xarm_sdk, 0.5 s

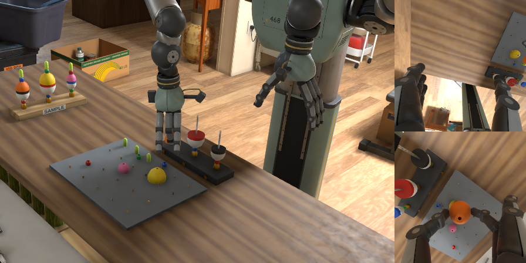R 545 -117 174, -6 12 -99, 88 48 1, 38, tips 0 -29 145, 23 89 140, 0 27 146, -23 94 137. L 527 190 346, 0 0 -100, 0 -100 0, 126, tips 0 76 145, 23 -74 147, 0 -74 147, -23 -74 147. Base. Camera 1560 603 844, -75 -47 -46, -57 82 8
right.set_servo_cartesian([545.4, -117.2, 173.5, 179.4, -7.8, 118.7])
right.set_gripper_position(259)
right.move_thumb(0.0, -29.3, 145.1)
right.move_index(23.0, 88.7, 140.2)
right.move_middle(0.0, 26.8, 146.1)
right.move_ring(-23.0, 93.5, 136.8)
left.set_servo_cartesian([526.9, 189.7, 345.9, 180.0, 0.2, 0.0])
left.set_gripper_position(850)
left.move_thumb(0.0, 75.7, 144.9)
left.move_index(23.0, -74.1, 146.5)
left.move_middle(0.0, -74.1, 146.5)
left.move_ring(-23.0, -74.1, 146.5)
base.move(0.0, 0.0, 0.0)

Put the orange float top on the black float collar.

right.set_servo_cartesian([449.5, -90.1, 194.1, 179.8, -8.1, 126.1])
right.set_gripper_position(158)
right.move_thumb(0.0, -24.2, 144.2)
right.move_index(23.0, 93.4, 136.4)
right.move_middle(0.0, 20.5, 144.7)
right.move_ring(-23.0, 93.2, 137.2)
left.set_servo_cartesian([527.0, 189.8, 345.9, 180.0, 0.2, 0.0])
